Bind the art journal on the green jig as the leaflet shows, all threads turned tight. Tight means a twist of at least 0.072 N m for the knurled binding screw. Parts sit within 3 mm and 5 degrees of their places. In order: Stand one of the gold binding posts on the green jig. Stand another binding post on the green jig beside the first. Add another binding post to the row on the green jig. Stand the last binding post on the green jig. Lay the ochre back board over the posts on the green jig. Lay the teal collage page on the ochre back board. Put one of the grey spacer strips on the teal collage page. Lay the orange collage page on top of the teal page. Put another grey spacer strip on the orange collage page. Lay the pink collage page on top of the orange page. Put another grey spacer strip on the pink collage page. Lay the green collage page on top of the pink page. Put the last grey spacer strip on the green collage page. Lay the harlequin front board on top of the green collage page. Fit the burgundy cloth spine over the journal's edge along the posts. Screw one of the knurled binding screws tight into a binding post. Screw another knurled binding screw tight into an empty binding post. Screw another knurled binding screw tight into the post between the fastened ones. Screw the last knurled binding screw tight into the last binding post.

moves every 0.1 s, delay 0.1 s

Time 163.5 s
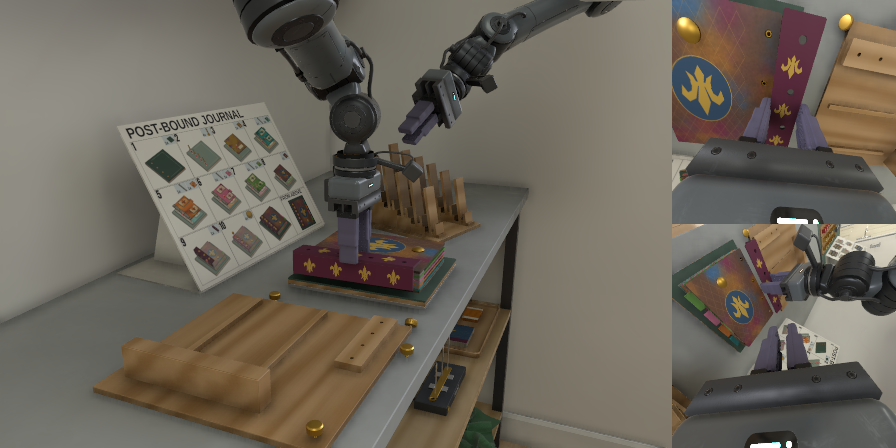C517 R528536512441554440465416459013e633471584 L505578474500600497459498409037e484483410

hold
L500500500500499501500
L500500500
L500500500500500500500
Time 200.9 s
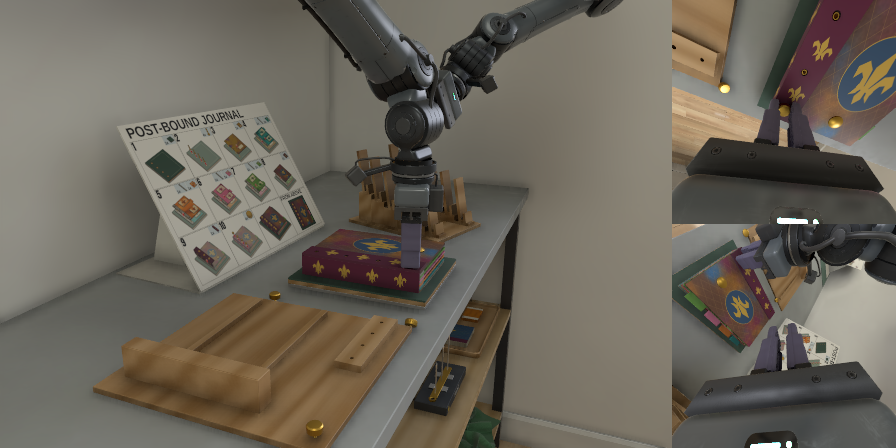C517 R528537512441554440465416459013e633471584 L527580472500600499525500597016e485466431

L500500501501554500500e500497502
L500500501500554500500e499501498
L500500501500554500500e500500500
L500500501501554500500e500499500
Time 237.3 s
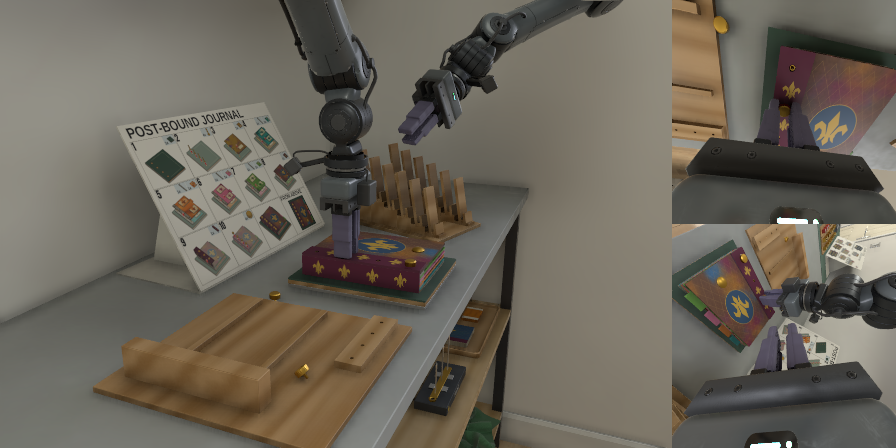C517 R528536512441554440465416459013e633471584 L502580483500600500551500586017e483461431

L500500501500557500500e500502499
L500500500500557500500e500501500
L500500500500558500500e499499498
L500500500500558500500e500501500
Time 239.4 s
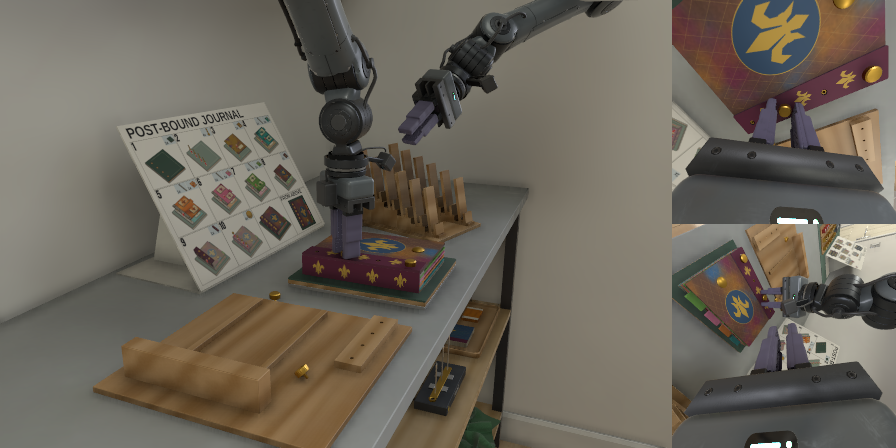C517 R528536512441554440465416459013e633471584 L502580484500600500567500425024e483465428

L500500500500443500500
L500500500500442500500
L500500500500442500500
L500501500500443500500
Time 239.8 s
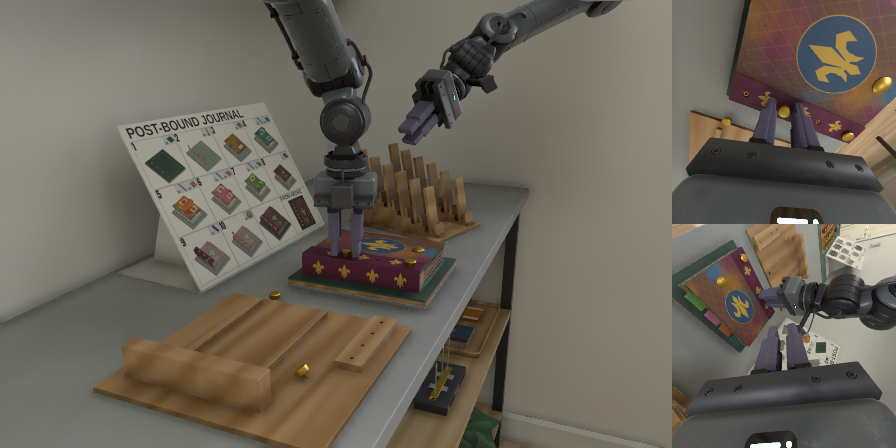C517 R528536512441554440465416459013e633471584 L501580484500600500600500494024e483471424

L500501500500443500500
L500500500500442500500
L500500500500442500500
L500500500500442500500
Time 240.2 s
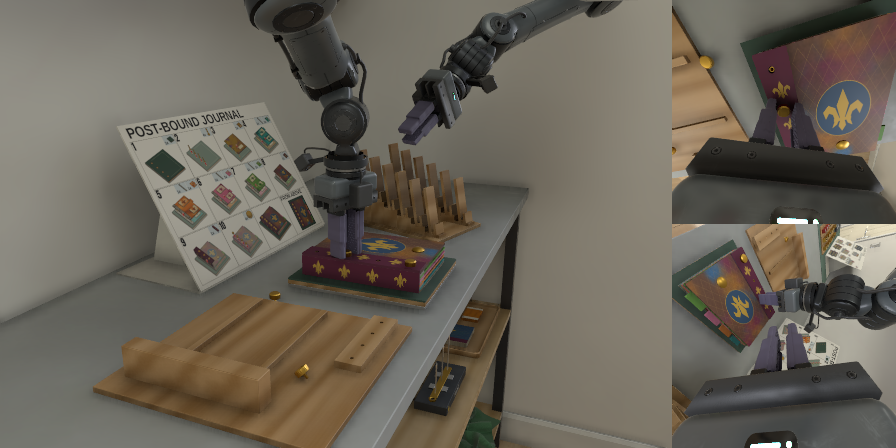C517 R528536512441554440465416459013e633471584 L501580484500600500568500574024e485480419

L500500500500443500500
L500500500500443500500e505511497
L501500500500443500500e502503500
L500500500500442500500e500498502
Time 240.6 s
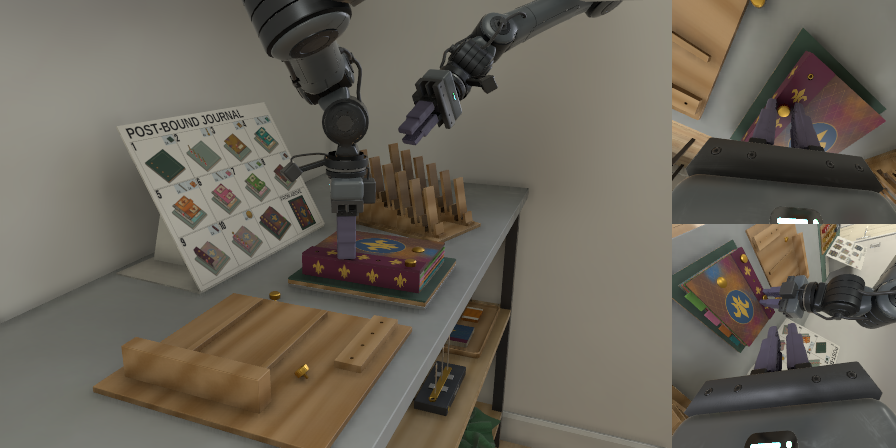C517 R528536512441554440465416459013e633471584 L502580484500600500486500599024e488486416

L500500500500442500500e501501501
L500500500500442500500e500500501
L500500500500443500500e499498502
L500500501500443500500e501501502
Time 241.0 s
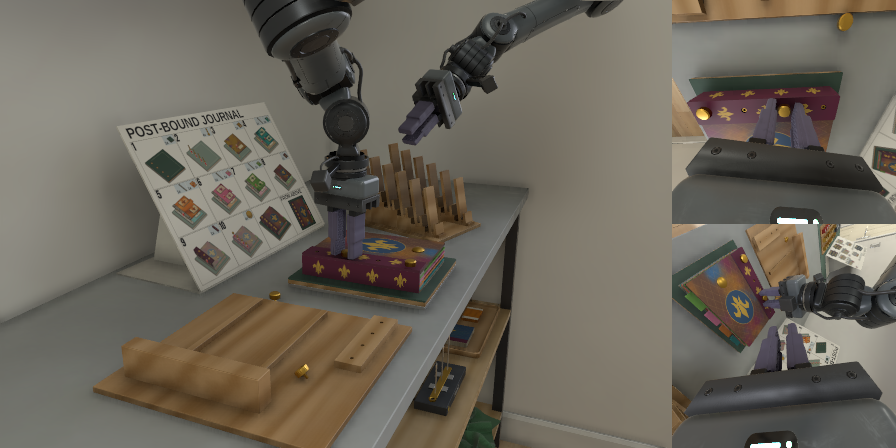C517 R528536512441554440465416459013e633471584 L502580483500600500414500551024e488486416

L500500500500442499500e500500501
L500500500500442499500e501502499
L499500500500442500500e501501500
L501500500500442500500
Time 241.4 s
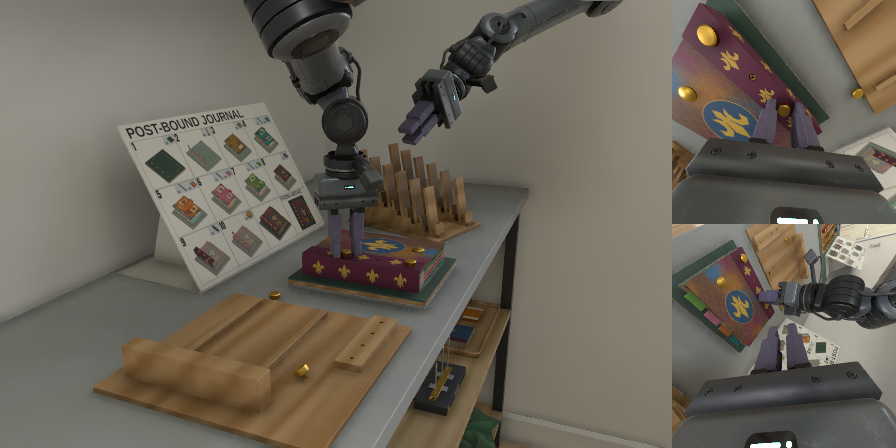C517 R528536512441554440465416459013e633471584 L501580484500600500406500465024e488486416

L501500500500445500476e505510496
L500501499500456500500
L500500500500472500500
L500500500500499500500
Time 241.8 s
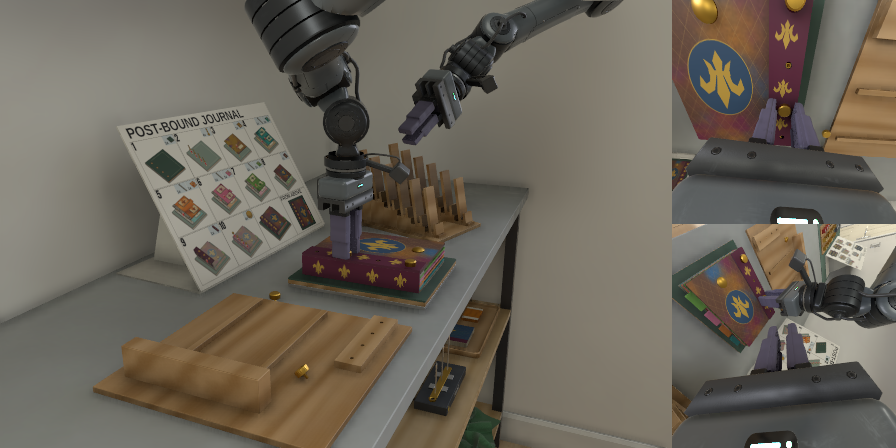C517 R528536512441554440465416459013e633471584 L502580484500600500454500411020e490490415

L500500500500523500500
L500500500500540500500e490481508
L500500500500550500500
L500500500500553500500e492480509
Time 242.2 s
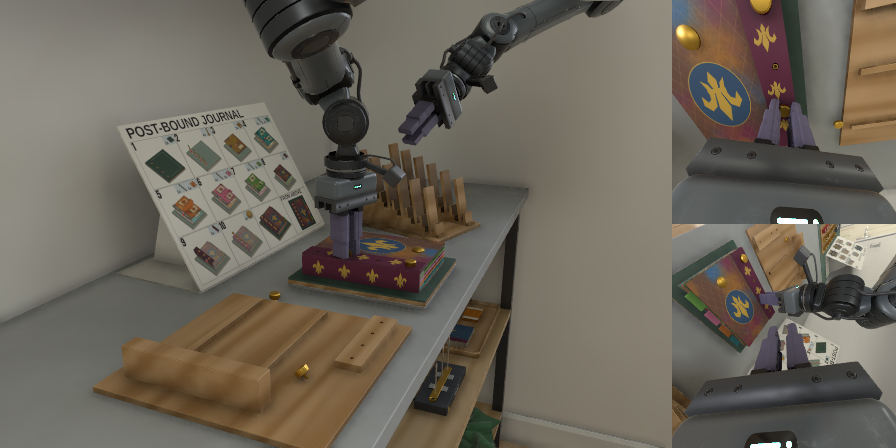C517 R528536512441554440465416459013e633471584 L502580484500600500423500437016e488486416

L500500500500554500500
L500500500500554500500
L500500500500554500500
L500500500500554500500
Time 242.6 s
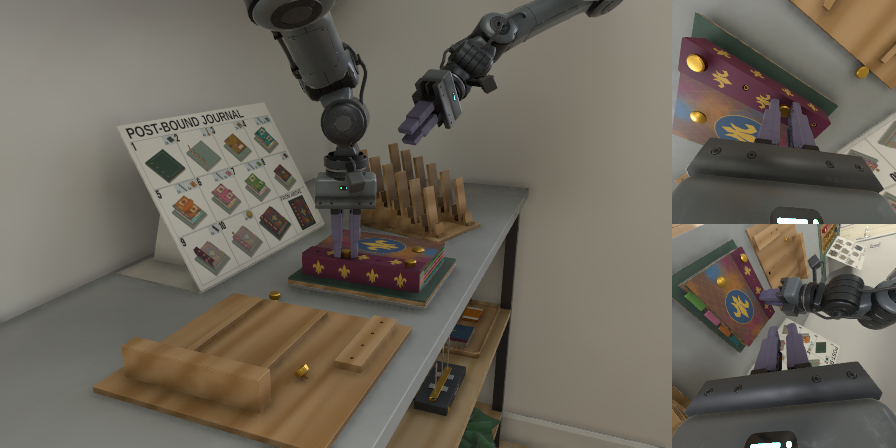C517 R528536512441554440465416459013e633471584 L502580484500600500401500515016e485479420

L500500500500554501500
L500500500500554501500
L500500500500554500500
L500500500500554500500
